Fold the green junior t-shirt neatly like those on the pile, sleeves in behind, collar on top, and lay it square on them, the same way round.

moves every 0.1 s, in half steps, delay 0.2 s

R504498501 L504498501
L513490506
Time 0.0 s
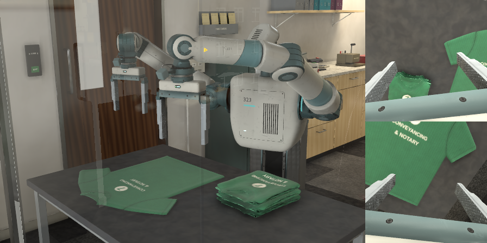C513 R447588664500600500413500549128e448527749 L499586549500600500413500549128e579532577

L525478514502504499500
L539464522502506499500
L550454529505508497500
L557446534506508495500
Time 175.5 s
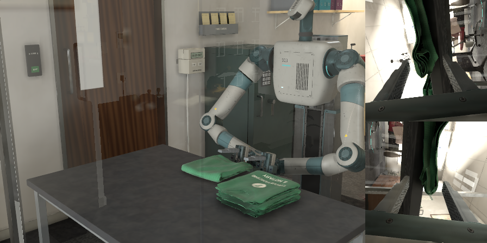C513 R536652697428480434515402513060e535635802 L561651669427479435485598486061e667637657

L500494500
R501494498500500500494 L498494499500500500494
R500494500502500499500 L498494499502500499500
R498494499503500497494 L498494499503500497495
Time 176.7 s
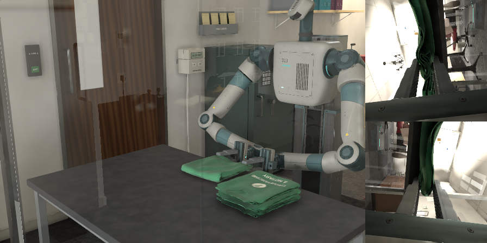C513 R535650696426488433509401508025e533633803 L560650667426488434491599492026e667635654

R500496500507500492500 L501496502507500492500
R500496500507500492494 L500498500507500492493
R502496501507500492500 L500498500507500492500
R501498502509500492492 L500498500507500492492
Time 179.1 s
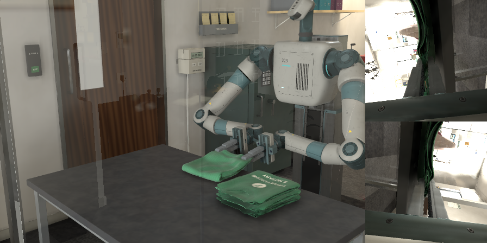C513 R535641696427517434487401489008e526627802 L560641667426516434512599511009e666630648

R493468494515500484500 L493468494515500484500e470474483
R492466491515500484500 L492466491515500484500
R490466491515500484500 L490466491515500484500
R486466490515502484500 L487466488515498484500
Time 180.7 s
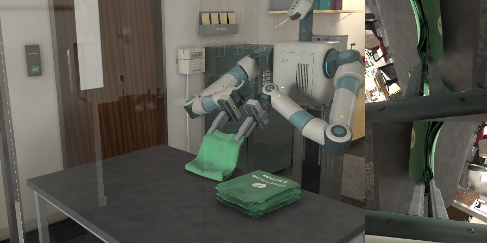C513 R527619688444566449452424456008e514606781 L552619660444566450549575544009e642610640

R495462496515500484500e474436474 L495462494516500482500e466434475
R495460496515500484500e470422476 L495462494516500482500e471426471
R497460497515500484500e471420479 L497460495516500482500e473422471
R497460497516500482500e472418481 L497460497515500484500e477420472
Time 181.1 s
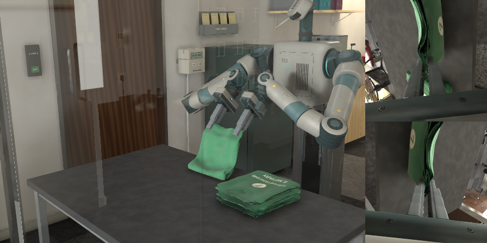C513 R526613687452576456444435449008e510596776 L551613659451575456556566550009e636600636

R497460497516500482500e474418484 L499460498515500484500e481418473
R497460497516500482500e477416487 L499460498515500484500e482418476
R499460498515500484500e480418490 L499460498516500482500e484418476
R498460499515500484500e482418490 L499460498516500482500e487420481
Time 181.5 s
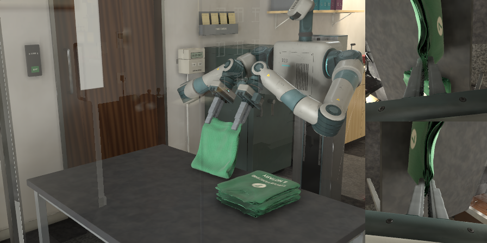C513 R525606686460584464438446443008e506582773 L550606658459584463562555556009e632586631

R498460499516500482500e486420492 L499460498516500482500e489420482
R498460499516500482500e488422492 L498460499515500484500e489422486
R500462500516500482500e492422493 L500460500515500484500e488424490
R502462501515500484500e493424494 L500462500515500484500e492426491
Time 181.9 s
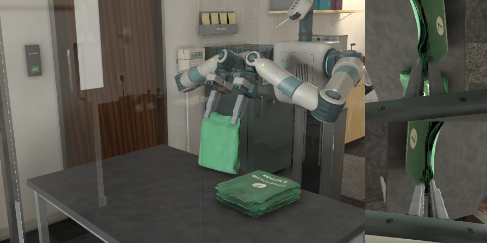C513 R524600686469591472433458439008e503567771 L549600658469591471568542560009e630572628

R502462501513500483500e495426494 L502462501515500484500e493426494
R502462501513500485500e501426496 L504462501515500486500e498426493
R503460503512500487500e501430496 L505460504514500488500e499426496
R507458506510500488500e503428497 L507460506512500487500e497430495
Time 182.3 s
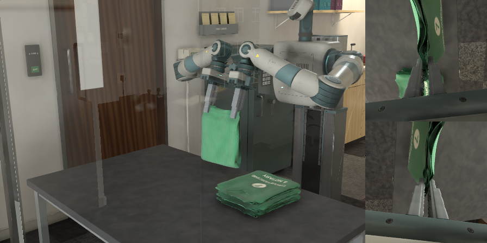C513 R524594686478596480429471436008e502554770 L549594657478595480571530564009e629559627

R510458509510500488500e502436499 L510458509512500489500e499432502
R513458512510500488500e504434501 L513458512510500488500e499432504
R515458513510500488500e506434500 L515456513510500488500e503434503
R516458515510500488500e508434502 L516460515510500488500e503434505
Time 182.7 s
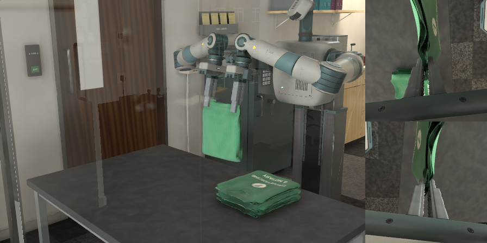C513 R525587686485598487427480434008e502542770 L550587658485598487573520566009e629547627

R518462518510500488500e510438501 L518462516512500489500e503438505
R520466518510500488500e510448501 L522466517512500489500e505448504
R521470519510500488500e509458498 L521468519512500489500e502458507
R523476520512500489500e509468497 L521476519510500488500e500468506
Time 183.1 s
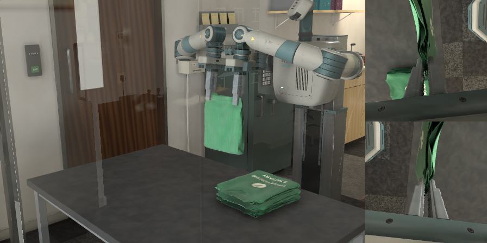C513 R527581689492599493426489433008e504531771 L552581661492599493574511566009e630536627

R521482519512500489500e507476496 L521482519510500488500e498474506
R515488513e506486495 L516490515
hold
R505496504501500498500
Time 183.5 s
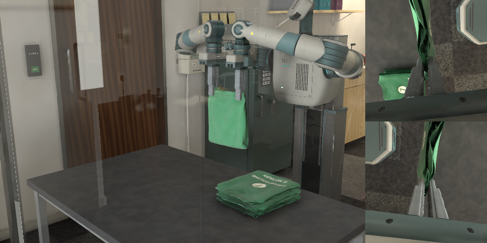C513 R531577692499600499426499433008e505526771 L556577664499600499574502567009e631530628

R503498503
L502498501
hold
hold
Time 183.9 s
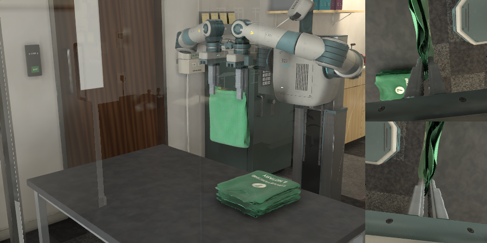C513 R531577692500600500426500433008e505526771 L556577664500600500574501567009e631530628

hold
hold
hold
hold
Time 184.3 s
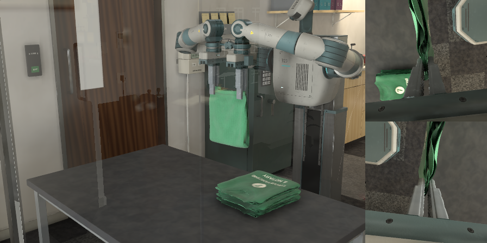C513 R531577692500600500426500433008e505526771 L556577664500600500574501567009e631530628

hold
hold
hold
hold
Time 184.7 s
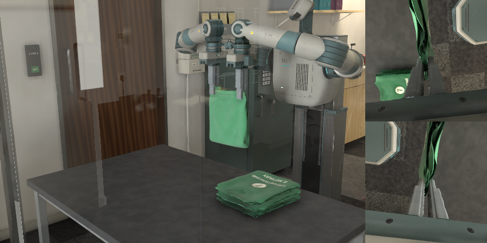C513 R531577692500600500426500433008e505526771 L556577664500600500574501567009e631530628

B501504500
B502514500
R504498499 B504526500
B506537500
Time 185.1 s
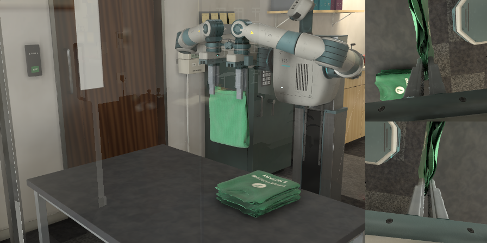C513 R532577692500600500426500433008e506526769 L557577664500600499574501567009e632530626

R511498493 B508546500
B509554500
B510560500
B511563500
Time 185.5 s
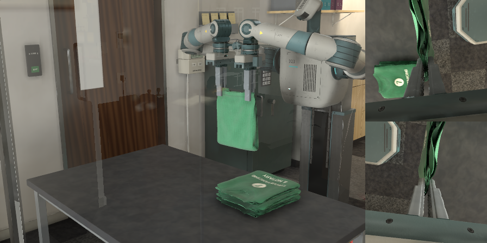C513 R543577674500600500426500433008e517526753 L568577646500600500574501567009e643530610

B511564500
B510564500
B510561500
B509556500
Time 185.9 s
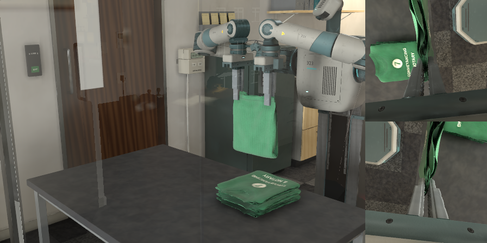C513 R556577653500600500426500433008e532526730 L581577625500600500574500567009e657530586

B508550501
B507541500
B506531500
B503520500
